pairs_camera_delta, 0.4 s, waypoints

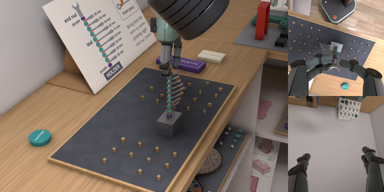R 870 -701 847, 14 -15 98, -99 -9 13, 126, tips 0 -75 146, 12 74 147, -12 74 147. L 62 -61 1095, 4 85 52, -24 52 -82, 15, tips 0 17 129, 12 -15 130, -12 -15 131. Base. Camera 1537, -5 -85 -53

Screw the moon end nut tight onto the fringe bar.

L: position x=+3 y=-1 z=+1 rotation rx=-2.4 ry=-43.6 rz=-27.0 grip=-1 thumb thumb_x=+0 thumb_y=+0 thumb_z=+0 index index_x=+0 index_y=+0 index_z=+0 middle middle_x=+0 middle_y=-1 middle_z=+0
